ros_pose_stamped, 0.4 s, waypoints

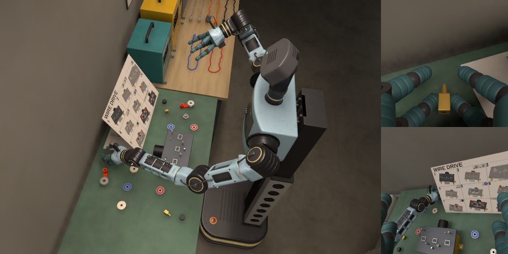R 387 -201 487, 77 41 -49, 20 -88 -43, 112, tips 19 -66 131, 19 66 131, -19 66 131, -19 -66 131. L 733 112 37, 77 -27 -57, -33 -94 0, 27, tips 19 22 131, 19 -21 131, -19 -13 132, -19 12 132. Base. Camera 297 804 1349, 4 -58 -82, -99 -16 6
right_pose: {position: {x: 0.3873, y: -0.2009, z: 0.4865}, orientation: {x: -0.864, y: 0.009, z: -0.441, w: 0.242}}
right_gripper: {position: 0.1117}
right_thumb: {thumb_x: 0.0186, thumb_y: -0.0658, thumb_z: 0.1312}
right_index: {index_x: 0.0186, index_y: 0.0657, index_z: 0.1312}
right_middle: {middle_x: -0.0186, middle_y: 0.0657, middle_z: 0.1312}
right_ring: {ring_x: -0.0186, ring_y: -0.0657, ring_z: 0.1312}
left_pose: {position: {x: 0.7325, y: 0.1123, z: 0.0369}, orientation: {x: 0.874, y: -0.149, z: 0.456, w: 0.076}}
left_gripper: {position: 0.0270}
left_thumb: {thumb_x: 0.0186, thumb_y: 0.0218, thumb_z: 0.1313}
left_index: {index_x: 0.0186, index_y: -0.0214, index_z: 0.1308}
left_middle: {middle_x: -0.0186, middle_y: -0.0127, middle_z: 0.1323}
left_ring: {ring_x: -0.0186, ring_y: 0.0125, ring_z: 0.1321}
base: {forward: 0.0000, left: 0.0000, turn_left: 0.000}

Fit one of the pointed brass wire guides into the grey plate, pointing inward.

right_pose: {position: {x: 0.3876, y: -0.2011, z: 0.4865}, orientation: {x: -0.864, y: 0.009, z: -0.441, w: 0.241}}
left_pose: {position: {x: 0.7163, y: 0.1319, z: 0.0492}, orientation: {x: 0.874, y: -0.149, z: 0.456, w: 0.077}}
left_gripper: {position: 0.0272}
left_thumb: {thumb_x: 0.0186, thumb_y: 0.0215, thumb_z: 0.1305}
left_index: {index_x: 0.0186, index_y: -0.0213, index_z: 0.1309}
left_middle: {middle_x: -0.0186, middle_y: 0.0008, middle_z: 0.1265}
left_ring: {ring_x: -0.0186, ring_y: -0.0004, ring_z: 0.1263}
base: {forward: -0.0001, left: -0.0001, turn_left: 0.000}
